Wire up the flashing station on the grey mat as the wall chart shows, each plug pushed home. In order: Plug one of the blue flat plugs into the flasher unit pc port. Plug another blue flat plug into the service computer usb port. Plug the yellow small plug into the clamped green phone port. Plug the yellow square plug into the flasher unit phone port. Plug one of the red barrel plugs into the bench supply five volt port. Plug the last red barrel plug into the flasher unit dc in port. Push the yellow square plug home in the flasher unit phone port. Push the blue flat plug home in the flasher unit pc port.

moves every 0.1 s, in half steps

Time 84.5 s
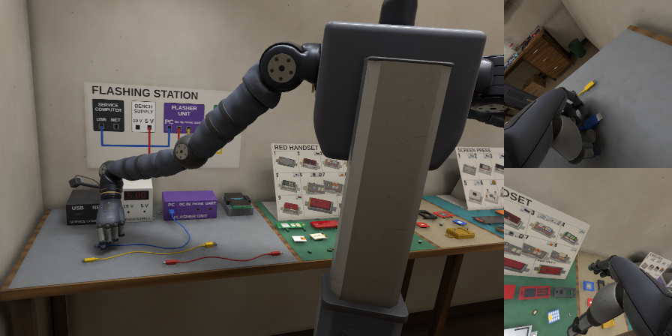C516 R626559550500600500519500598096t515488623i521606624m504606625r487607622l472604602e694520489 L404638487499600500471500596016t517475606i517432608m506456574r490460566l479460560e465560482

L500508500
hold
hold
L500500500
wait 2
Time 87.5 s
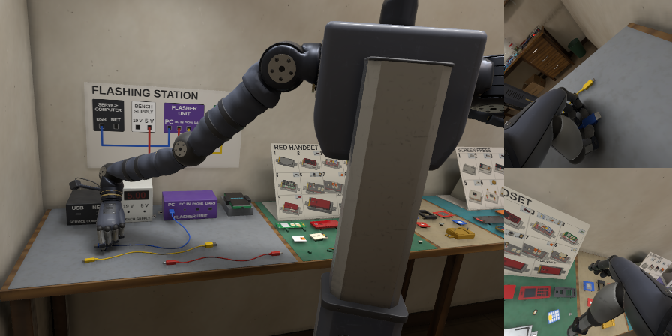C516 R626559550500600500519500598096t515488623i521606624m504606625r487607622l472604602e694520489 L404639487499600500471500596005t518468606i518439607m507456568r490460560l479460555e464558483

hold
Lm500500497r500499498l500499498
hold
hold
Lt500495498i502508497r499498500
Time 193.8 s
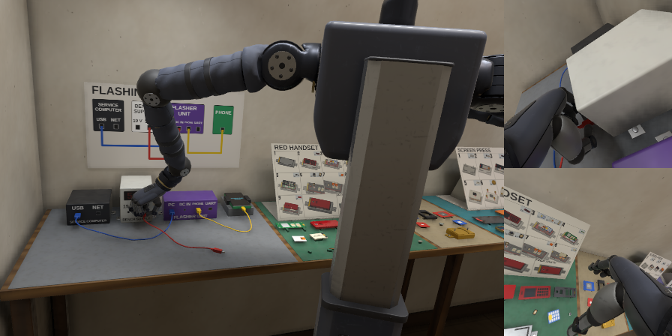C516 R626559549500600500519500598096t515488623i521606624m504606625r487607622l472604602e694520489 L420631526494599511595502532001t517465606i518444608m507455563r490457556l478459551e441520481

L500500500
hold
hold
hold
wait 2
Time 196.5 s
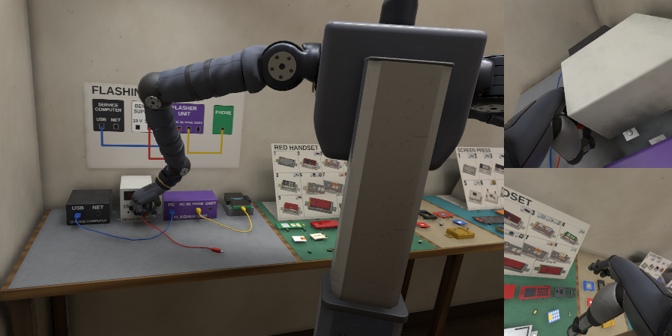C516 R626559549500600500519500598096t515488623i521606624m504606625r487607622l472604602e694520489 L420631529494599511595502532001t514465606i519444608m507455563r490457556l478459551e441522482

Lt506484491
hold
hold
hold
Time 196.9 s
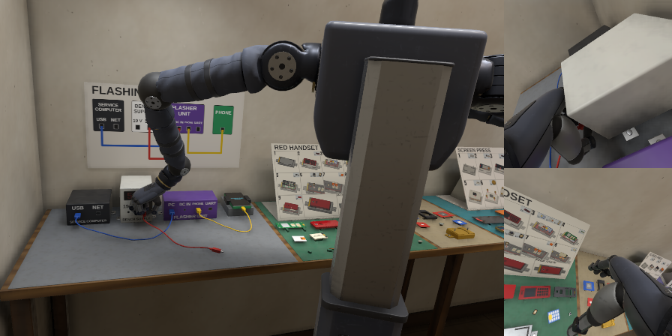C516 R626559549500600500519500598096t515488623i521606624m504606625r487607622l472604602e694520489 L420631529494599511595502532001t516465606i519444608m507455563r490457556l478459551e441522482

hold
L500500502
hold
L502500500
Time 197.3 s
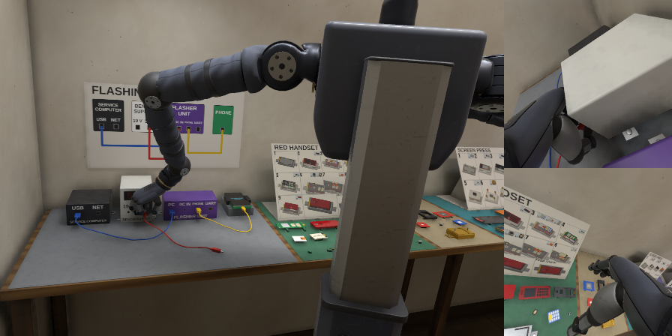C516 R626559549500600500519500598096t515488623i521606624m504606625r487607622l472604602e694520489 L420631529494599512595502532001t516465606i519444608m507455563r490457556l478459551e441522482

L502498498
L500498498
L500500498
hold
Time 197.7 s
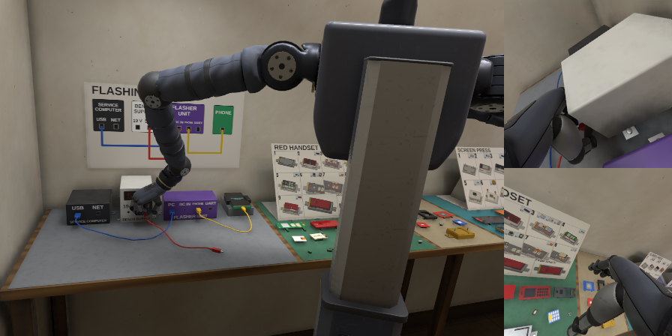C516 R626559550500600500519500598096t515488623i521606624m504606625r487607622l472604602e694520489 L420631529494599512595502531001t517465606i519445608m507455563r490457556l478459551e441521482

hold
Lt503487494i502512491r499499499l500499499
Lt503492497i502508495m500500499
L500498496t502493497
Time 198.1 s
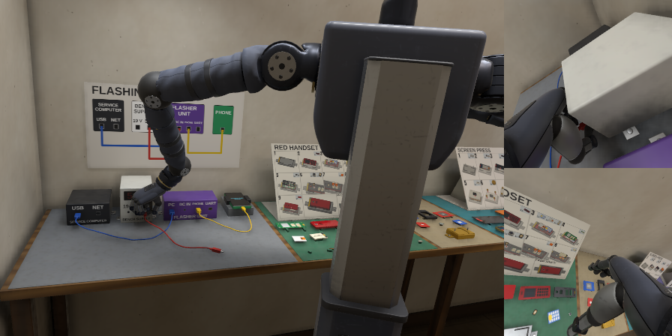C516 R626559550500600500519500598096t515488623i521606624m504606625r487607622l472604602e694520489 L420631529494599511595502532001t518465606i520445608m507455563r490457556l478458551e441522482

hold
Lt501492496i499509493
Lt501492497i499508494
Lt502491496
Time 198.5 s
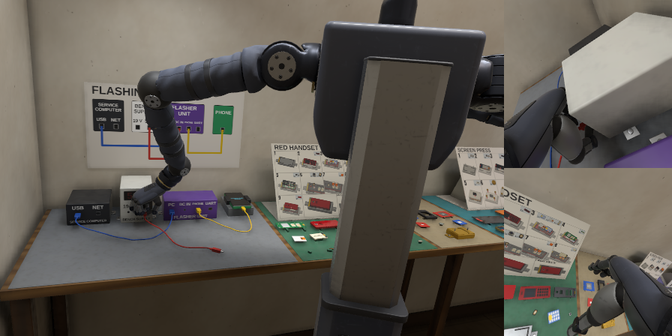C516 R626559550500600500519500598096t515488623i521606624m504606625r487607622l472604602e694520489 L420631528494599511595502532001t518466606i519445608m507455562r489457556l478458551e441521482

Lt502489495i502510493m500500501
Lt501492497i501507496
Lt500498500i499503499m500500499
Lt499501500i498499500m500500499
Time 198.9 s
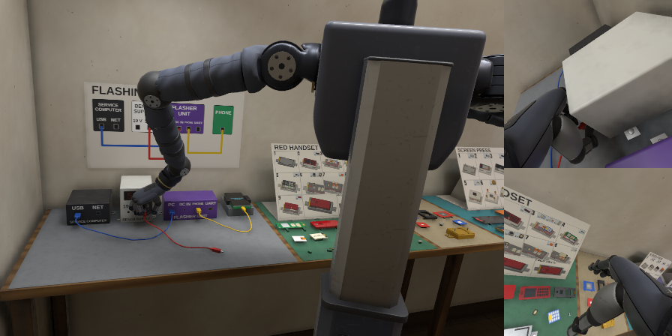C516 R626559550500600500519500598096t515488623i521606624m504606625r487607622l472604602e694520489 L420631528494599511595502532001t519466607i520445608m507455562r489457556l478458551e441521482

Lt500503500i499498500
Lt500504501i499497499
Lt500505501i499494499m500500502r500501501l500501501
Lt500501499m500501506r500502504l500502503
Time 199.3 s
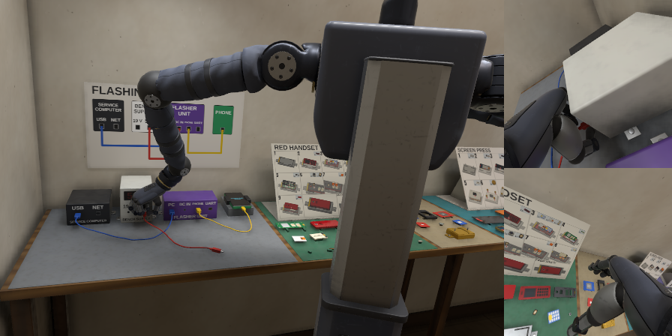C516 R626559550500600500519500598096t515488623i521606624m504606625r487607622l472604602e694520489 L420631528494599511595502532008t518471608i519441608m507455562r490457556l478458551e441521482

Lt499499499r500503506l501502505
Li499499500m500500506r500501507l501503504
Lm499500506r500501505l501501504
L502500498r500500504l501500504
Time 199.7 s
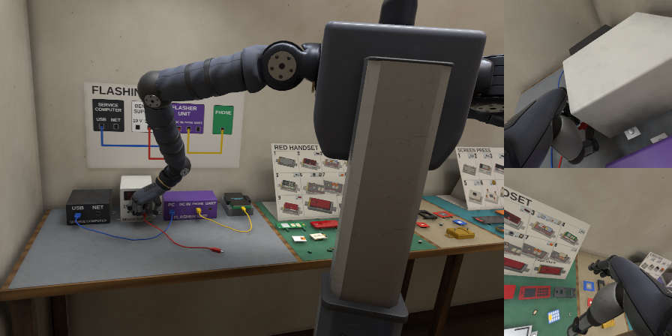C516 R626559550500600500519500598096t515488623i521606624m504606625r487607622l472604602e694520489 L420631528494599511595502532008t518470607i518437607m507455569r490459563l478461556e441521482

L502500492498500498500
L504500486496502496500m500500502
L507498482494502496500l500500501
L505498482494502496500
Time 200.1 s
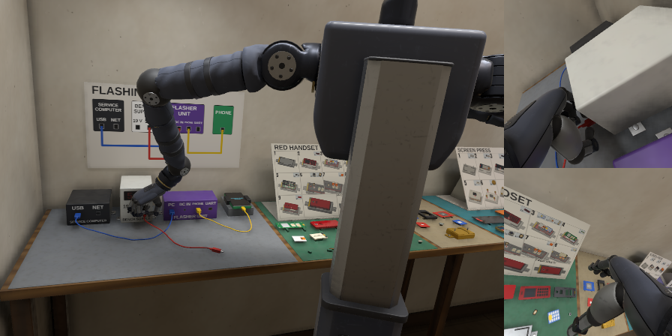C516 R626559550500600500519500598096t515488623i521606624m504606625r487607622l472604602e694520489 L421631525496600509595501531008t517470607i518437608m506456573r490459566l479461559e441519482

L505500482494502496500m500500501
L504500486494502496500
hold
hold
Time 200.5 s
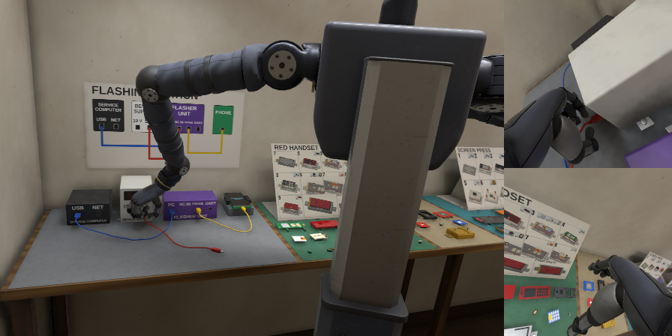C516 R626559550500600500519500598096t515488623i521606624m504606625r487607622l472604602e694520489 L422631522499600505596499529008t517470607i518437608m506456574r490460566l479461560e440518481

L500500500
hold
hold
L500500502
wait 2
L502500500t500498500i500501500
Lt500495500i500505501
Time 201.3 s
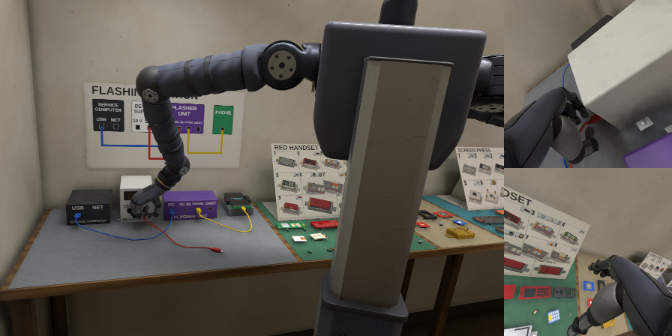C516 R626559550500600500519500598096t515488623i521606624m504606625r487607622l472604602e694520489 L422631523499600505596499530008t517469607i518437608m506456574r490460566l479461560e440518481

Li501505500
Li501505500
Lt500498500i501506500
hold
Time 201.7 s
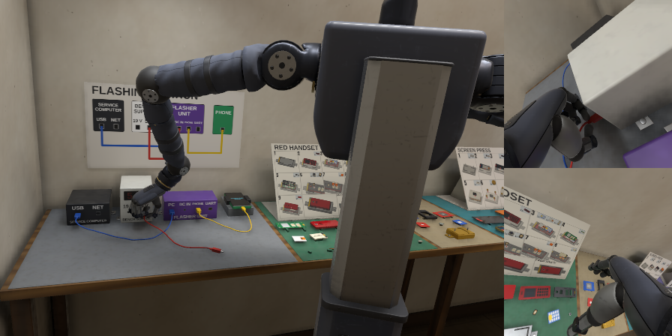C516 R626559550500600500519500598096t515488623i521606624m504606625r487607622l472604602e694520489 L422631523499600505596499530000t517464607i519443608m506456574r490460566l479461560e440518481

Lt500498500i500505500
Lt500498500i500506499
Lt500502499i500502499
Lt501495497i502507496m500500499r500500499l500500499
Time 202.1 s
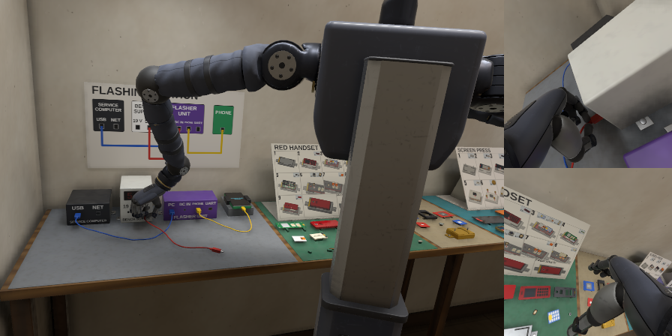C516 R626559550500600500519500598096t515488623i521606624m504606625r487607622l472604602e694520489 L422631523499600505596499530000t517464607i519447609m506456574r490460566l479461560e440518481

Lt502489493i503512492m500500497r500500497l501500497
Lt502485492i503514490
Li502513491m500500497r500500497l501499497
Lt501490495i502510494m500500497r500500497
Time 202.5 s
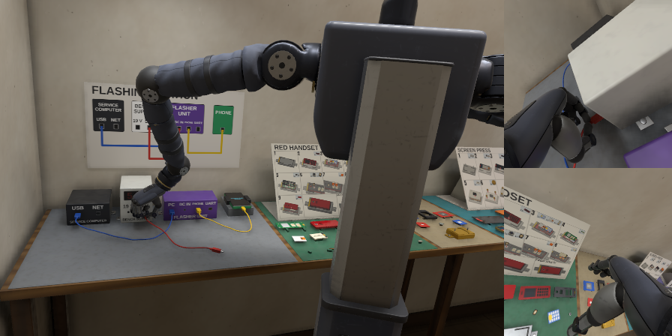C516 R626559550500600500519500598096t515488623i521606624m504606625r487607622l472604602e694520489 L422631523499600505596499530000t517463606i519449608m506456571r490460563l479460556e440518481

Lt501493497i502507496m500500497l500500498
L498500506t501496498i501504497m500500497r500499498l500500498
L498500512m500500499r500499499l500500499
L498500516
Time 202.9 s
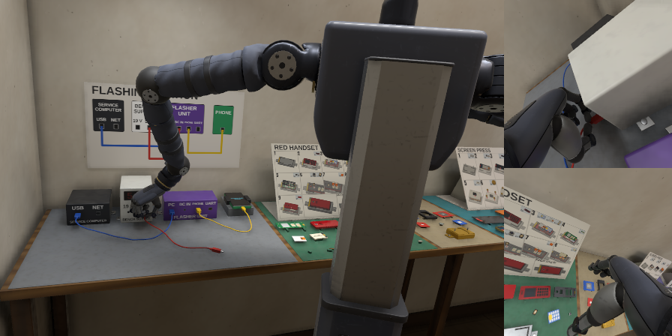C516 R626559549500600500519500598096t515488623i521606624m504606625r487607622l472604602e694520489 L422631523499600505595499530000t517463606i521449608m506456567r490459560l479460554e440519481

L498500514t501495498i499506497m500500501l500500501
L498500514
L498500516t502493497i501507496
hold
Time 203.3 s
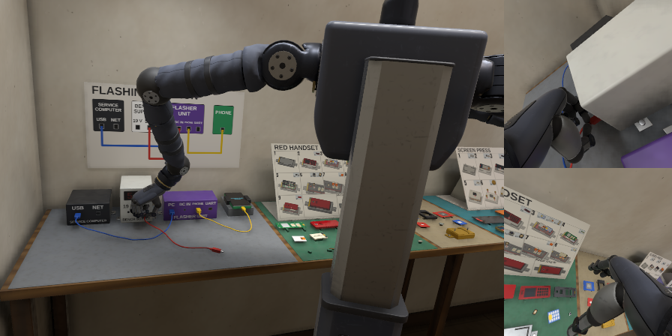C516 R626559549500600500519500598096t515488623i521606624m504606625r487607622l472604602e694520489 L422631523499600505595500530000t516463606i519448608m506456568r490459560l478460555e440519481

L496500516t503492496i502509494m500500499l501500499
hold
L497500518t503491496i502510494m500500498r500499499
hold
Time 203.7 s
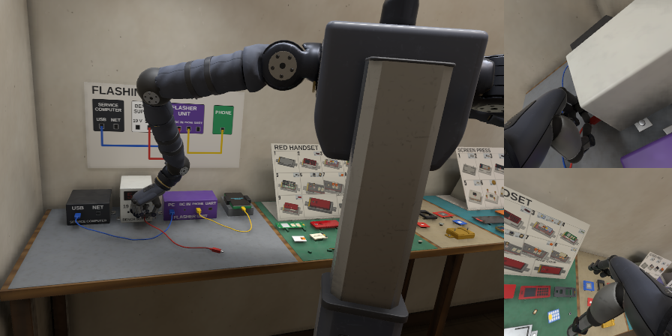C516 R626559549500600500519500598096t515488623i521606624m504606625r487607622l472604602e694520489 L422631523499600505595500530000t516462606i519448608m506456567r490458560l479460554e441519481

L495500520502502500500t503490495i502511493r500499498l500499499
Lt503489494i502512492m500500499
hold
Lt503488493i502513491m500499499r500500499l500500499
hold
L497498520t504487492i503514490m500499498r500500499
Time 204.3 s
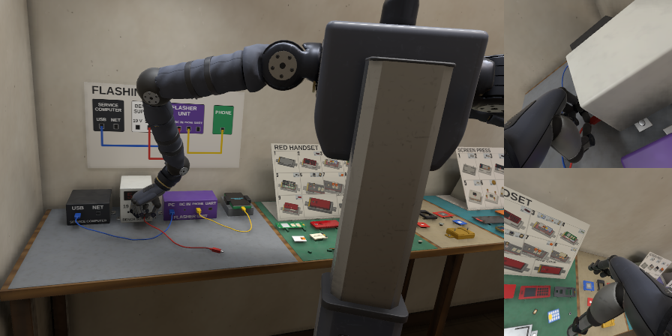C516 R626559549500600500519500598096t515488623i521606624m504606625r487607622l472604602e694520489 L421631523499600505596500529000t516462606i519448609m506455565r490458558l478459552e441520481

hold
Lt504486492r500499498l500499499
hold
hold
L497498518
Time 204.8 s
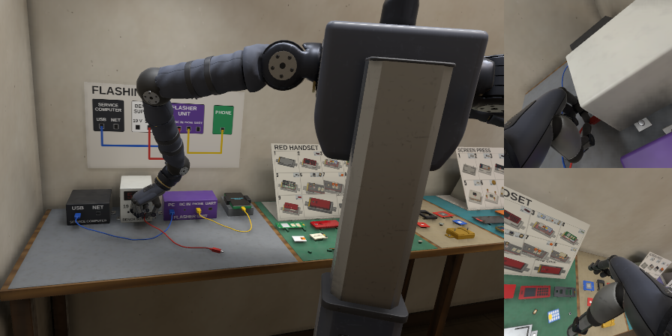C516 R626559549500600500519500598096t515488623i521606624m504606625r487607622l472604602e694520489 L421631524499600505596500529000t515462606i519448609m506455563r490457556l478458551e441519482

L497496518
L497496518
L500496514
L500496516
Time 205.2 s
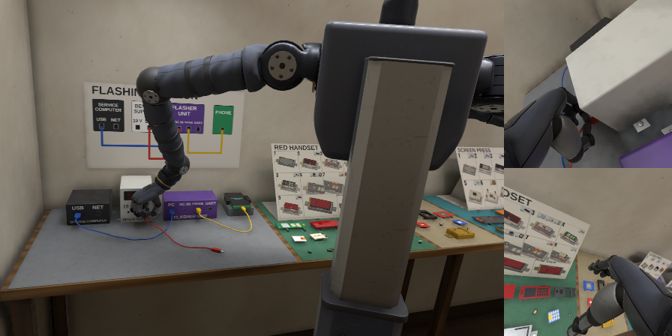C516 R626559549500600500519500598096t515488623i521606624m504606625r487607622l472604602e694520489 L421630524499600505596500529000t515462606i519448609m506455563r490457556l478458551e440519482

hold
hold
hold
L497500518
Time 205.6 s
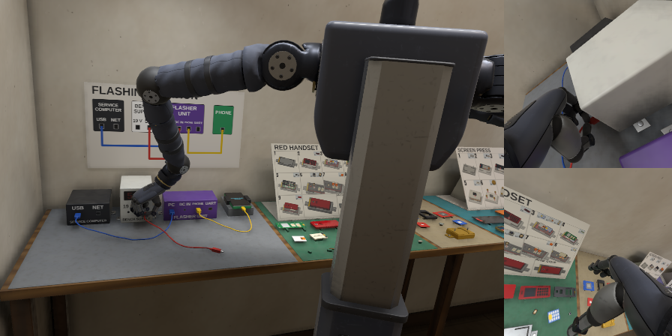C516 R626559549500600500519500598096t515488623i521606624m504606625r487607622l472604602e694520489 L421630524499600505596500529000t515462606i519448609m506455563r490457556l478458551e440519482

hold
hold
hold
hold
L500500506500500500500
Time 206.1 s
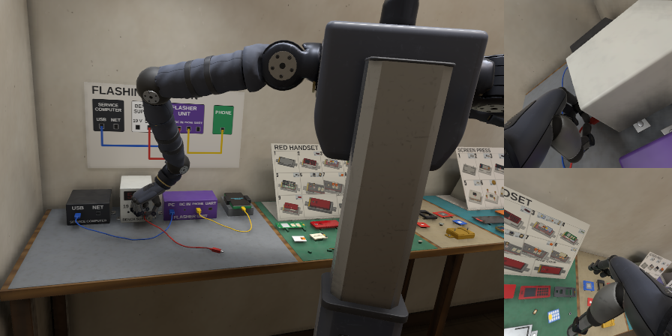C516 R626559549500600500519500598096t515488623i521606624m504606625r487607622l472604602e694520489 L421630524499600505596500529000t515462606i519448609m506455563r490457556l478458551e440519482

L500500510t503493497i502507494m500500502r500501502l500501501
L500500508t502503499i500494498m500501504r500502506l501502505
L502498506t502510500i499486499m500503509r500501506l501502507
L502498504t501510500i497486500m500502508r500501504l500501503
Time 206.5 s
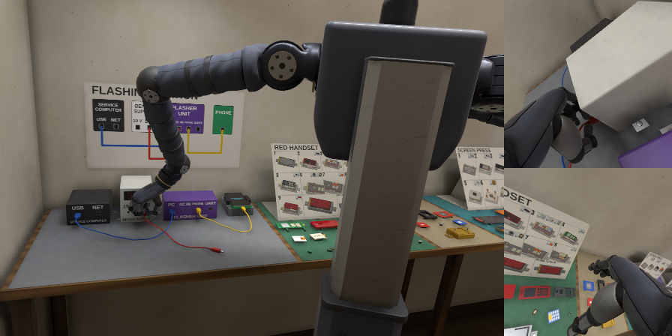C516 R626559549500600500519500598096t515488623i521606624m504606625r487607622l472604602e694520489 L422630524499600505596500529001t517465605i520441607m506457568r490459561l479460556e440518482

L502500498t500508501i497490500m500500506r500500502l500500502
L502496492i499497500r500500502l501501502
L500488490i500501500
L500482490r500500502
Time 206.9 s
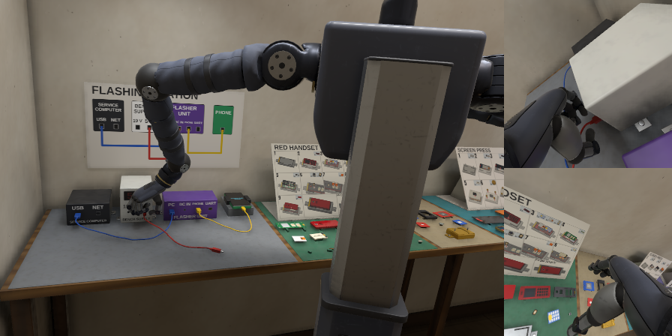C516 R626559550500600500519500598096t515488623i521606624m504606625r487607622l472604602e694520489 L422628523499600505596500529013t517473606i518433608m506457574r490459564l479461559e440517482

R498500500 L504478492498500500500l500500501
L504474492r500501501
L504472488496500498500r500501501
R502500500 L508468486
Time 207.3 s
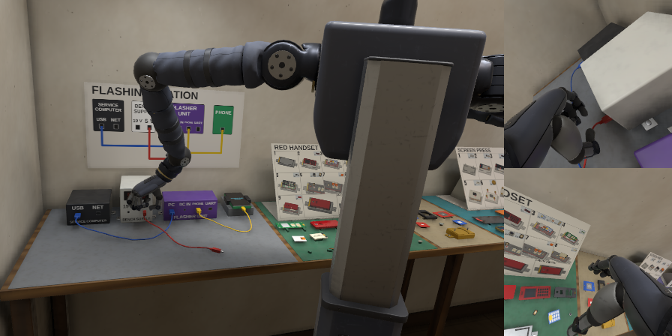C516 R626559550500600500519500598096t515488623i521606624m504606625r487607622l472604602e694520489 L423622521499600503596500529013t517473606i518434608m506457574r490460566l479461560e439510481

L512468484496500500500
L513472482496500500500
L510476484496500498500
L504486492
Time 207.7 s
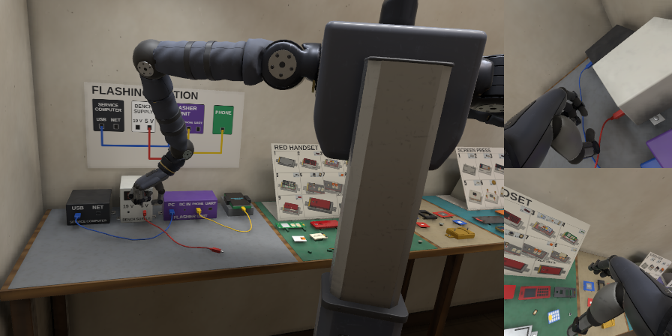C516 R626559550500600500519500598096t515488623i521606624m504606625r487607622l472604602e694520489 L425616517500600501596500529013t517473606i518434608m506457574r490460566l479461560e438503482

hold
L500500500
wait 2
L502500500
L508506498504496496500
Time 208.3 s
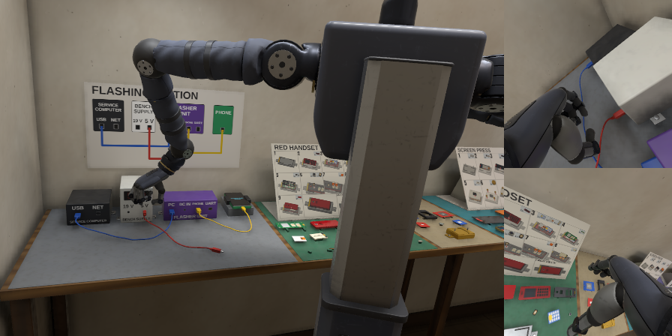C516 R626559550500600500519500598096t515488623i521606624m504606625r487607622l472604602e694520489 L426617517501600501596499530013t517473606i518434608m506457574r490460566l479461560e438502482

L518512495508488492500
L524516491512482488500
L534522487514476484500
L542524485517468480500
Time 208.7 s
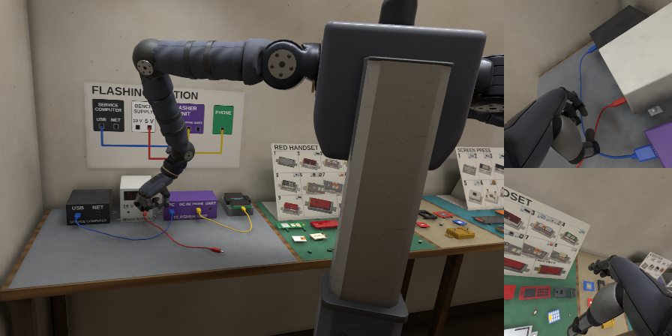C516 R626559550500600500519500598096t515488623i521606624m504606625r487607622l472604602e694520489 L433621516510599512589486544013t517473606i518434608m506457574r490460566l479461560e438502482

L551526481519462479500
L557528480521454477500
L563528476521444473500
L567524474519436471500
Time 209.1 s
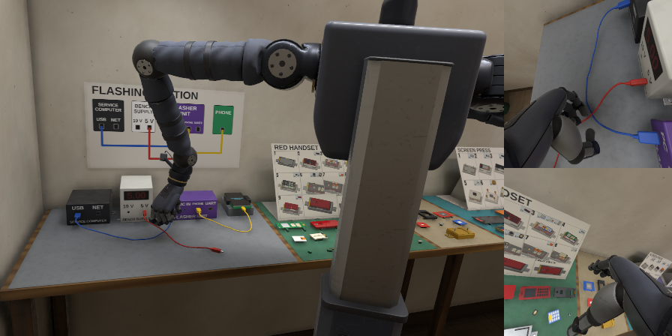C516 R626559550500600500519500598096t515488623i521606624m504606625r487607622l472604602e694520489 L446627512519592533561463570013t517473606i518434608m506457574r490460566l479461560e438503481

L569520472517428468500
L571518470513422468500
L571512470509414468500
L571508468507408468500
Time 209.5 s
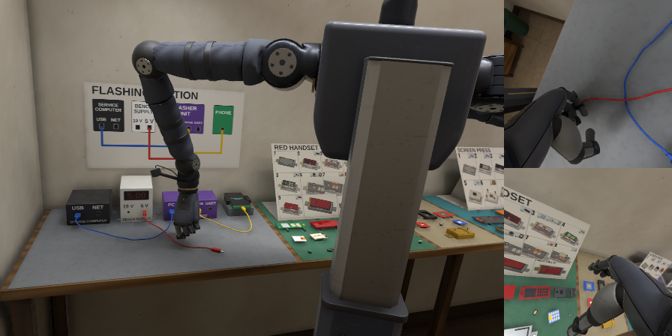C516 R626559550500600500519500598096t515488623i521606624m504606625r487607622l472604602e694520489 L462630506512584552500447585013t517473606i518434608m506457574r490460566l479461560e438503481

L567504468503404468500
L565500470497400466500
L559496472493396466500
L553494473489396468500
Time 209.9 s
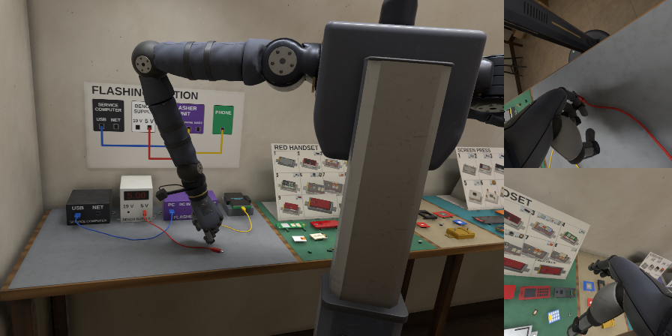C516 R626559550500600500519500598096t515488623i521606624m504606625r487607622l472604602e694520489 L475630500491585551429459556013t517473606i518434608m506457574r490460566l479461560e438504480

L549490477487396470500
L543488479485398470500
L536486483485402470500
L530486485485404470500
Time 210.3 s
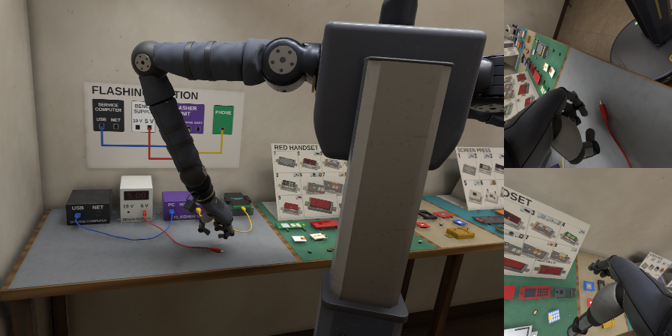C516 R626559550500600500519500598096t515488623i521606624m504606625r487607622l472604602e694520489 L483627495480594528402482490013t517473606i518434608m506457574r490460566l479461560e438504480

L520486489487408472500
L512488490489416474500
L506488492489422478500
L502488494491428480500
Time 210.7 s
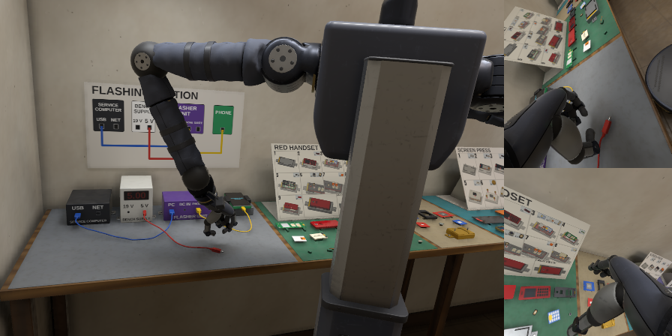C516 R626559550500600500519500598096t515488623i521606624m504606625r487607622l472604602e694520489 L485625493487599508425495434013t517473606i518434608m506457574r490460566l479461560e438504479

L496488494493436482500
L496490496494446484500
L494492496496454488500
L494494496498462490500
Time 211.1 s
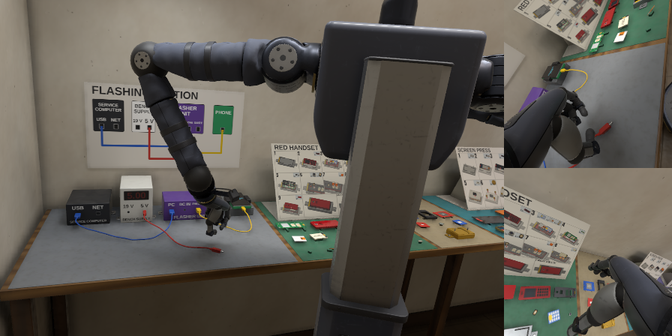C516 R626559550500600500519500598096t515488623i521606624m504606625r487607622l472604602e694520489 L484623492497600501457499410013t517473606i518434608m506457574r490460566l479461560e438504479

L494494498498472492500
L496496500498482496500
L498498500500492498500
hold
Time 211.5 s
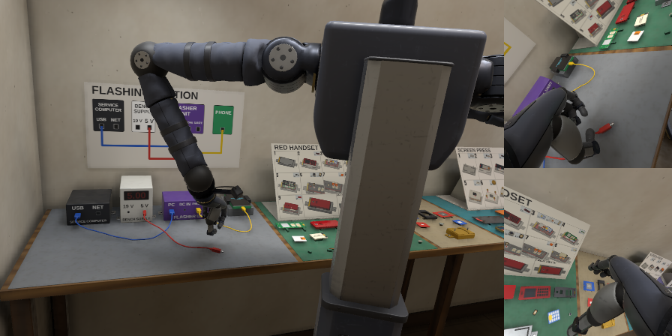C516 R626559550500600500519500598096t515488623i521606624m504606625r487607622l472604602e694520489 L484622491500600500468500405013t517473606i518434608m506457574r490460566l479461560e438504479

hold
L500510500
L500520500
L500526500
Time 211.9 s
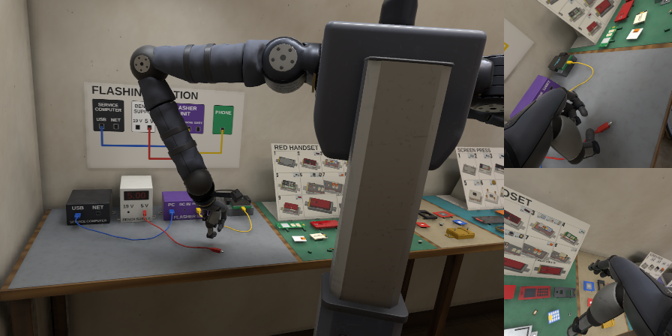C516 R626559550500600500519500598096t515488623i521606624m504606625r487607622l472604602e694520489 L484625491500600500468500405013t517473606i518434608m506457574r490460566l479461560e438506478

L498530500
L500532500500498500500
L500532500
L498530500
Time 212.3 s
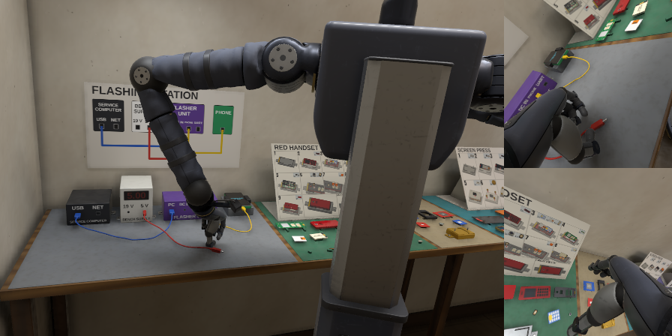C516 R626559550500600500519500598096t515488623i521606624m504606625r487607622l472604602e694520489 L483632491500600500468500405013t517473606i518434608m506457574r490460566l479461560e438513476

L500526500
L500522500
L500520498
L500518498
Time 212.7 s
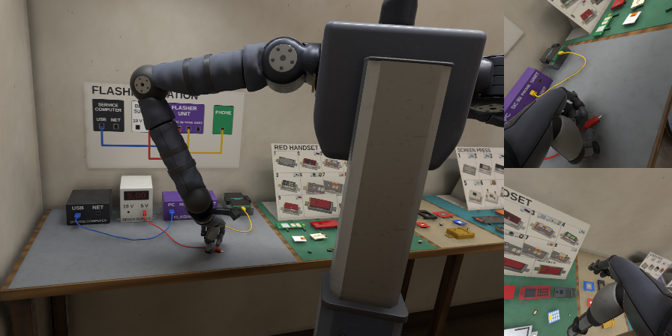C516 R626559550500600500519500598096t515488623i521606624m504606625r487607622l472604602e694520489 L483637491500600500468500405013t517473606i518434608m506457574r490460566l479461560e439518474

L500514500
L498510500
L500506500
hold
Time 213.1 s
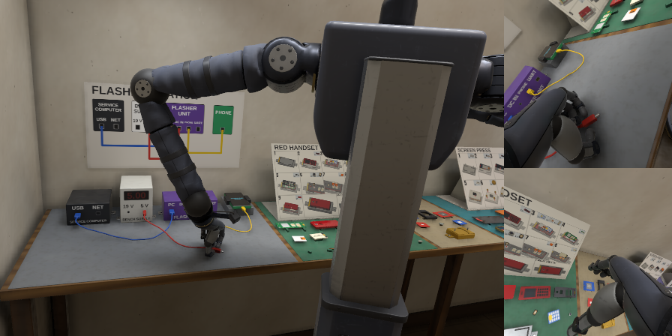C516 R626559550500600500519500598096t515488623i521606624m504606625r487607622l472604602e694520489 L483639491500600500468500405013t517473606i518434608m506457574r490460566l479461560e439520474

hold
L500500500
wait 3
L500502500
hold
L500502500
hold
hold
Li499499501
hold
hold
Lt500495500i500504501
hold
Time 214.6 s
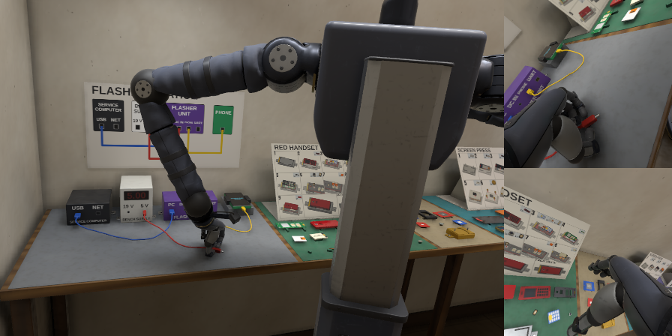C516 R626559550500600500519500598096t515488623i521606624m504606625r487607622l472604602e694520489 L483639492500600500469500405009t517471606i518435608m506457574r490460566l479461560e439520474

Li500505500
Lt500498500i501505500
R500498498 Li501505500
Lt500498500i500504500
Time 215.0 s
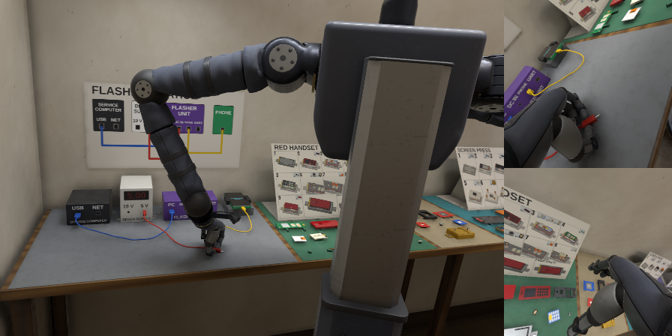C516 R626559550500600500519500598096t515488623i521606624m504606625r487607622l472604602e694520489 L483639492500600500469500405003t517467606i519441607m506457574r490460566l479461560e439520474

Lt500497500i500504500
Lt500497500i500504500
Lt500502500i500502500
Lt500500499i500501499m500500499l500500499
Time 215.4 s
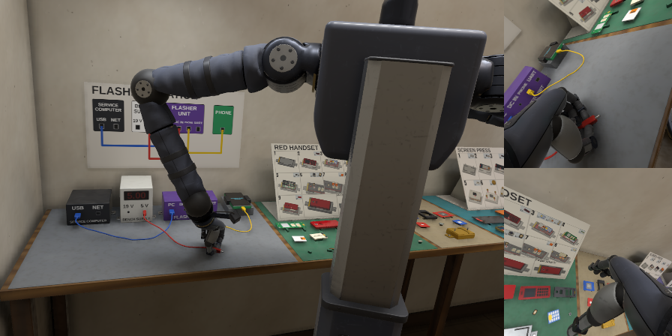C516 R626559550500600500519500598096t515488623i521606624m504606625r487607622l472604602e694519489 L483639492500600500469500405002t517467606i518442608m506457574r490460566l479461560e439520474

Lt501497498i501503498m500500497r500500497l501500497
R500500500
Lm500500497r500500497l501500497
Lm500500497r500500497l500500497
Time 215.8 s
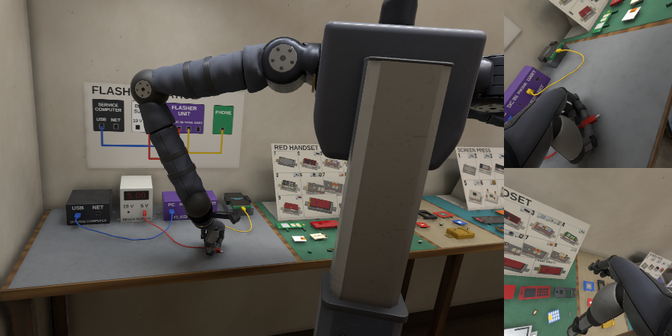C516 R626559550500600500519500598096t515488623i521606624m504606625r487607622l472604602e694520489 L483639492500600500469500405001t518465605i519443607m507457571r491460562l479461556e439520474

Lm500500497
L500502498i500503499m500500497r500500497l500499498
Lm500500497
Lm500500497r499499498l500499499
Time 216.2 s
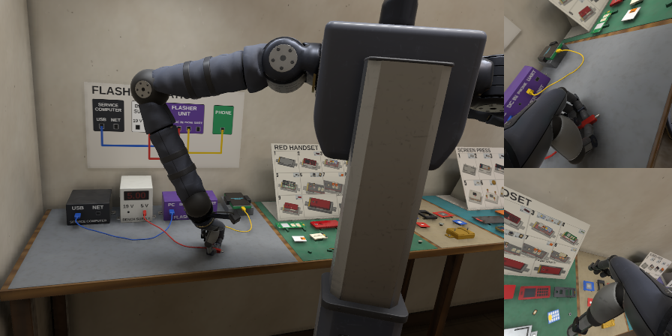C516 R626559550500600500519500598096t515488623i521606624m504606625r487607622l472604602e694520489 L483639492500600500469500405001t518465605i519443607m507457566r491460559l479460553e439520474

hold
hold
Lt500493497i501507497m500499500r500498499l500499500
Lt501487494i502512494
Lt501484491i503516491m500499499l500499499
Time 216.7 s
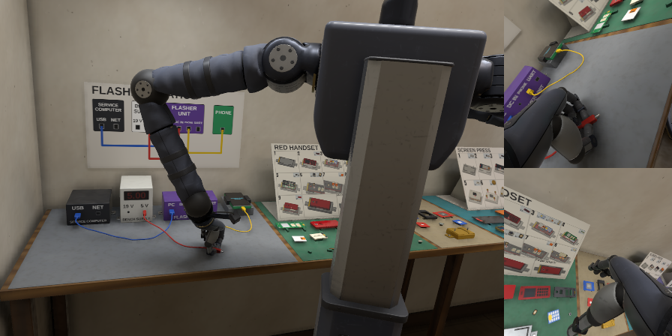C516 R626559550500600500519500598096t515488623i521606624m504606625r487607622l472604602e694520489 L483639492500600500469500405001t518465606i519443607m507456565r490458558l478459553e439520474

Lt502484491r500499499
L500498500m500500498r500499498l500500498
L500492498t502483491i503516490l500500499
L500486500
